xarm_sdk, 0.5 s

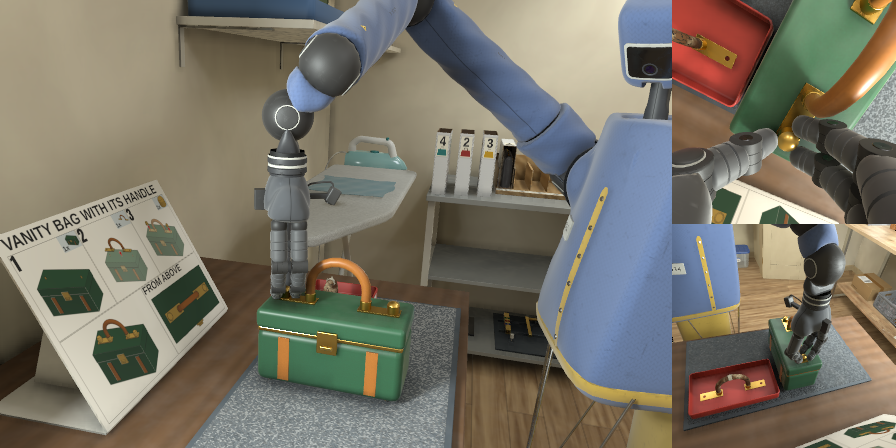R 663 232 162, -1 0 -100, -31 95 0, 11, tips 0 -17 177, 15 16 178, -15 16 178. Camera 497 1051 496, 10 -96 -27, -99 -12 5
arm.set_servo_cartesian([663.2, 231.7, 161.8, 179.8, -0.2, -161.8])
arm.set_gripper_position(63)
arm.move_thumb(0.0, -17.3, 176.9)
arm.move_index(15.2, 16.5, 178.4)
arm.move_middle(-15.2, 16.4, 178.4)

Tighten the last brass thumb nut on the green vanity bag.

arm.set_servo_cartesian([663.0, 232.0, 160.7, 179.5, -0.1, -169.4])
arm.set_gripper_position(0)
arm.move_thumb(0.0, -5.3, 171.8)
arm.move_index(15.2, 8.1, 175.1)
arm.move_middle(-15.2, 7.9, 174.9)
